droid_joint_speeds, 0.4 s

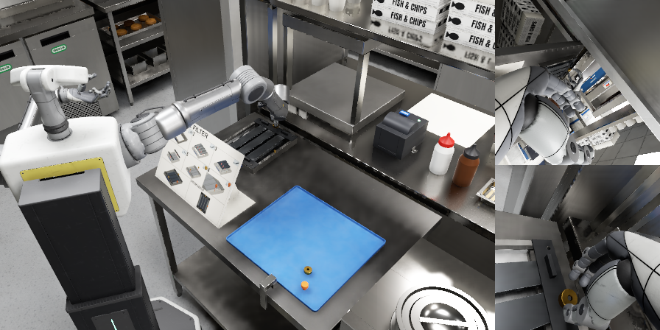R joints 69 84 -136 62 42 18 84, 572 -778 942, 0 -1 -100, 98 -19 1, 34, tips 14 25 134, 26 75 136, 6 76 135, -11 43 71. L joints 47 17 -14 80 111 -69 119, 701 -57 1210, -7 -78 62, 2 63 78, 50, tips 13 -17 134, 26 -84 135, 7 -84 135, -11 -44 71. Torso joints 822. Base. Camera -1048 -313 2113, 75 -15 -65, -23 -97 -5

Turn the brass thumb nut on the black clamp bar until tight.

[-0.36, -0.20, 0.16, -0.70, -0.29, 0.87, -0.13, 0.67, 0.000, 0.000, 0.000, -0.002, 0.002, 0.000, 0.000, 0.000, 0.000, 0.000, 0.000, 0.000, -0.01, 0.01, 0.00, 0.00, 0.01, 0.00, -0.01, 0.52, 0.000, 0.000, 0.000, 0.000, 0.000, 0.000, 0.000, 0.000, 0.000, 0.000, 0.000, 0.000, 0.003, 0.000, 0.000, 0.000]
